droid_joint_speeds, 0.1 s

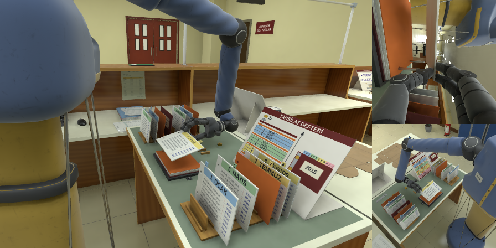R joints 70 58 -144 70 -67 101 -48, 392 -519 926, -27 96 -1, -1 1 100, 0, tips 0 -11 175, 15 9 177, -15 10 178. Torso joints 923. Base. Camera -664 -379 1333, 94 -12 -33, -12 -99 3

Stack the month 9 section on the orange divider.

[-0.07, 0.04, 0.14, -0.03, 0.19, -0.06, 0.25, 1.00, 0.000, 0.000, 0.000, 0.000, 0.000, 0.000, 0.000, 0.000, 0.000, -0.010, 0.000, 0.000, 0.00]
